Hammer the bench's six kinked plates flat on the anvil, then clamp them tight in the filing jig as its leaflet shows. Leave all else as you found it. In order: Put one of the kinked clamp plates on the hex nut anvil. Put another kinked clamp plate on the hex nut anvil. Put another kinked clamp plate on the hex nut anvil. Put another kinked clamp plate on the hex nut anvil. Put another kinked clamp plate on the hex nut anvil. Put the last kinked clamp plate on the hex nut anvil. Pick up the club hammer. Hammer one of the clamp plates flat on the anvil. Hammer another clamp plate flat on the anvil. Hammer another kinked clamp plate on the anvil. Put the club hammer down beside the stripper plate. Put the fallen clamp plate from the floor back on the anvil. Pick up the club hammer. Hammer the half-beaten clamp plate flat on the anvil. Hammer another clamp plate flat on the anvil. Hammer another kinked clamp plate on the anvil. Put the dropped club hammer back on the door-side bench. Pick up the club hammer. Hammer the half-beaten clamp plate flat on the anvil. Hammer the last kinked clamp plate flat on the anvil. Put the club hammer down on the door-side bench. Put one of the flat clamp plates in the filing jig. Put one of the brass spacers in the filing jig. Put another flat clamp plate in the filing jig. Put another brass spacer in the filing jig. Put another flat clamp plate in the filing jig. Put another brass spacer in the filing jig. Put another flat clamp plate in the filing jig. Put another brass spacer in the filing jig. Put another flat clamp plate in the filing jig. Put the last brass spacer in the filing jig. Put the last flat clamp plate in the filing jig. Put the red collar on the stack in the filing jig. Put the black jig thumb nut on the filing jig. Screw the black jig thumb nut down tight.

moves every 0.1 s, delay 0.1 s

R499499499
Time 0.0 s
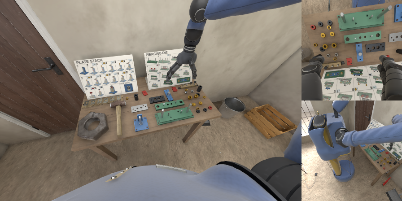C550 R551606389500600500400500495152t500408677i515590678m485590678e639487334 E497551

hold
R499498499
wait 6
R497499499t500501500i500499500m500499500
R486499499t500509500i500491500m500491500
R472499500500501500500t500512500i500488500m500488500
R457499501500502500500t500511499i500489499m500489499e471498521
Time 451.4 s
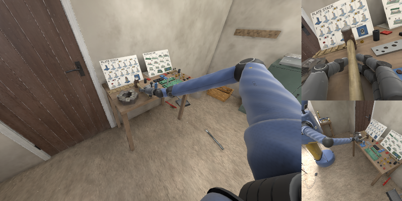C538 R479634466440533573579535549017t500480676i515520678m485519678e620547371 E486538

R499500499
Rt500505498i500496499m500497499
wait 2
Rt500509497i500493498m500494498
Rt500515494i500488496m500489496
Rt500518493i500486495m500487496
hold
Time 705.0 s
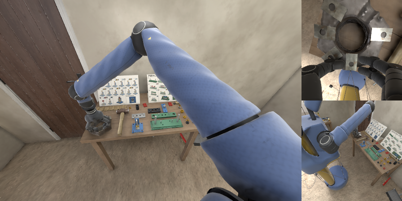C538 R405660369501600501588498547034t500471659i515527660m485528660e495512367 E486538

hold
Rt500504500i500495500m500496500
R500499499t500505500m500495500
Ri500495500
Rt500503500i500495500m500495500
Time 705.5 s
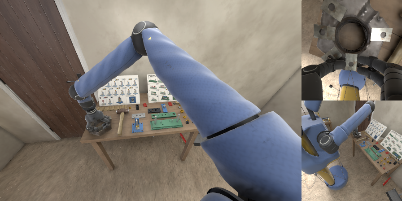C538 R405660369501600501588498547025t500475659i515522660m485523660e496512367 E486538

Rt500502500i500495500m500495500
Rt500498500i500499500m500495500
R499499499t500500499i500499499m500499499
Rt500502498i500498498m500499499
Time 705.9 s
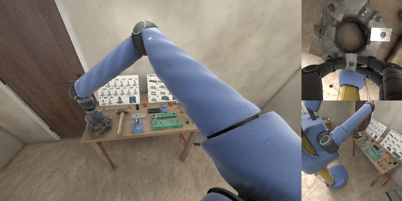C538 R405659369501600501588498547023t500474659i515521660m485520660e495512367 E486538

hold
Rt500504499i500497499m500498499
R500497499
R500486499500501500500
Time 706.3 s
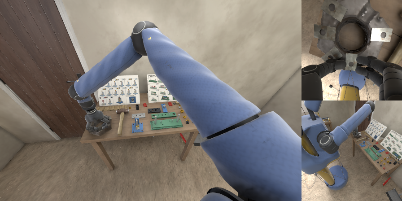C538 R405659369502600501588498547023t500475659i515521660m485521660e495512367 E486538

R500474499500505500500i500496499
R500462499500519500500
R501457499500533499500
R506462500499542499500
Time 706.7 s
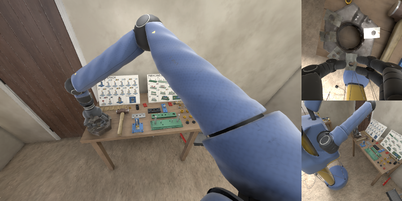C538 R405646369502600501597498523023t500475659i515521661m485521660e500506367 E486538

R512472501499546499500
R521482503500548499500e527508514
R527488503500548499500e531509515
R532492503500548500500e536511516
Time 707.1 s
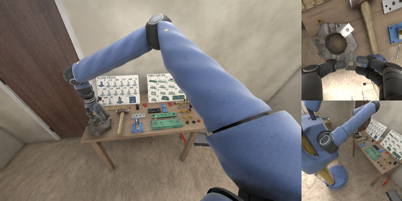C538 R413637371502600500590498456023t500475659i515521661m485521660e512508372 E486538

R536496504500548499500e540515517
R536498504499549499500e539517516
R534500504499548499500e538517514
R533500504500548499500e536516512
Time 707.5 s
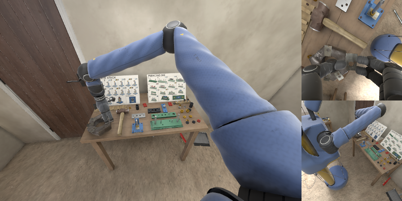C538 R428636373501600498540498408023t500475659i515521661m485521660e529514379 E486538

R532501503500547499500e536518511
R533500504500548499500e537516509
R533500503500548499500e537512507
R534500504500548499500e533495501
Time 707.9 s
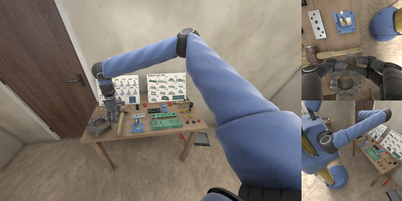C538 R442637374499600498472498404023t500475659i515521661m485521660e545519382 E486538

R534499504499546499500e534494500
R537499504500547500500e536491498
R540500504500547500500e539492497
R542500505500544499500e542499498
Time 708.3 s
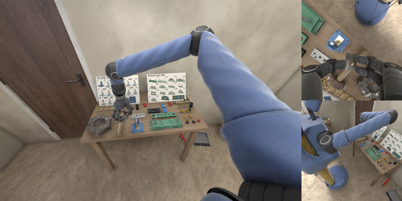C538 R459637377498600500413498450023t500475659i515521661m485521660e560515381 E486538

R541501505499540499500e543509499
R533503504499530500500e535511499
R523506502500519500500
R512511500500510499500
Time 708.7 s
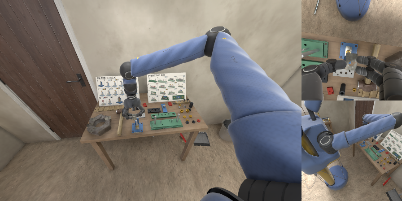C538 R471639379498600500401498485023t500475659i515521661m485521660e574518381 E486538

R505515500
R501511500
hold
hold
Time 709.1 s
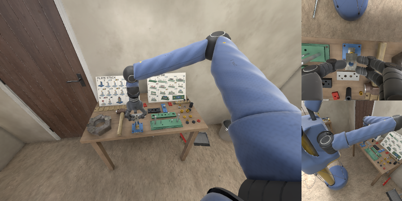C538 R473643379499600499401499488023t500475659i515521661m485521660e575521381 E486538

hold
hold
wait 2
R498502499
R497505499500499500500
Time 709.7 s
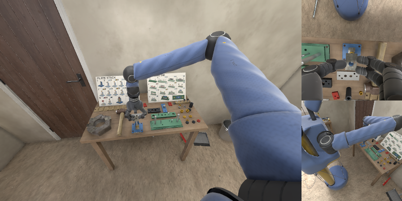C538 R473644379499600499401499488023t500475659i515521661m485521660e575521382 E486538

R497508499
R498510499
R499512498
R499513498
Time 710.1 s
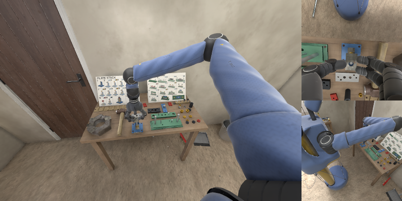C538 R472648379499600499401499487023t500475659i515521661m485521660e574525383 E486538

R499520499e497512503
R499528499
R500531499
R500528499
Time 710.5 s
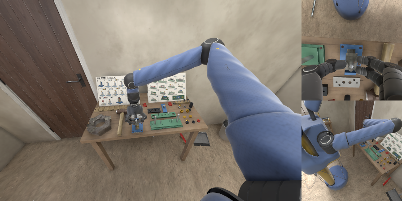C538 R472658379499600499401499487023t500475659i515520661m485521660e572531384 E486538

R500518499
R500509499
hold
hold
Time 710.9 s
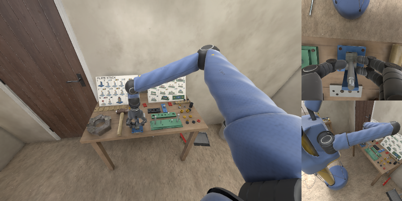C538 R472665379499600499401499487023t500475659i515520661m485521660e571535385 E486538

Rt500503499i500497499m500499500
Rt500501500i500499500
Rt500499500i500501500m500501500
Rt500497500i500502500m500502500
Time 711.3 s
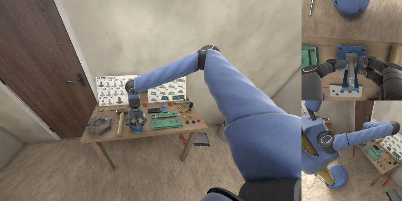C538 R472665379499600499401498487023t500475659i515521661m485521660e572535385 E486538

Rt500496500i500504500m500504500
Rt500495500i500505500m500505500
Rt500490501i500513500m500512500
Rt500488508i500520513m500519513
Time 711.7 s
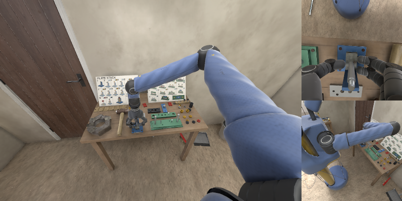C538 R472665379499600499401498487032t500470659i515525661m485525660e572535385 E486538

Rt500485514i500513512m500513512
hold
Ri500504504m500504505
Rt500496503
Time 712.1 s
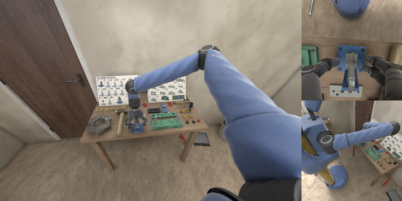C538 R472665379499600499401498487064t500454673i515541673m485541672e572535385 E486538

Rt500501500
Rt500503499
Rt500502499
hold
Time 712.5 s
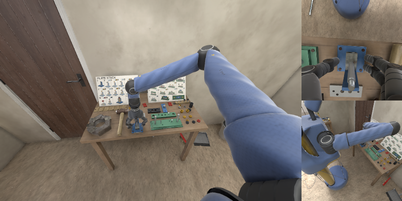C538 R472665379499600499401498487068t500454674i515544675m485544675e572535385 E486538

Rt500499500
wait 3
R499496499
R499484499e501489498
R499469499
R499453498
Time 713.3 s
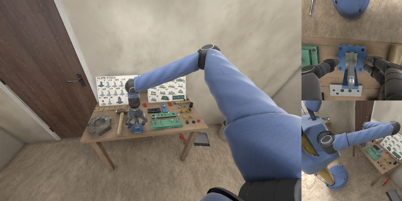C538 R472660379498600499401498487068t500454674i515544675m485544675e572530384 E486538

R499446500e509470493
R493447508501501500500e503469493
R485455518503502501500e494470493
R476472531505504502500e482468493
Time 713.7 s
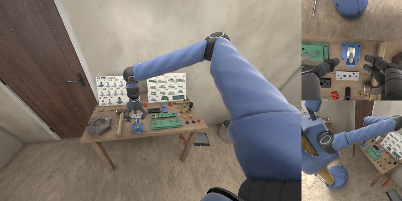C538 R470640382498600501401498488068t500454674i515544675m485544675e573517381 E486538

R470486542508506503500e475477496
R467493546510508504500e476492500
R468496546512509505500e478503503
R469496546513509505500e480509504
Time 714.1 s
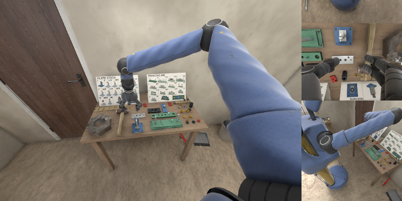C538 R459634399494599512400494497068t500454674i515544675m485544675e563511380 E486538

R468496546514509506500e480516506
R467497545514509506500
R467496546513509505500
R467498545512508505500e471510502
